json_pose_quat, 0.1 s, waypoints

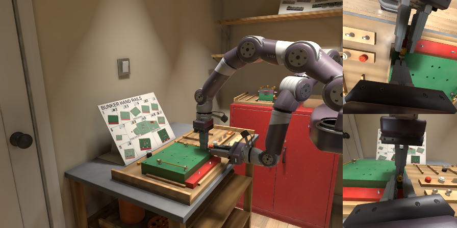R 488 123 81, 100 -1 -6, 0 -97 24, 19. L 542 123 88, 0 1 -100, 0 100 1, 3. Base. Camera 94 1059 494, 53 -81 -24, -84 -54 -3
{"right": {"position": [0.488, 0.123, 0.081], "rotation": [0.087, 0.724, 0.082, 0.679], "gripper": 0.019}, "left": {"position": [0.542, 0.123, 0.088], "rotation": [0.002, 0.002, -1.000, -0.004], "gripper": 0.003}, "base": [0.000, 0.000, 0.000]}

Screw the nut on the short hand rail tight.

{"right": {"position": [0.489, 0.129, 0.091], "rotation": [0.083, 0.704, 0.087, 0.700]}, "left": {"position": [0.541, 0.123, 0.085], "rotation": [0.000, 0.002, -1.000, -0.004], "gripper": 0.000}}
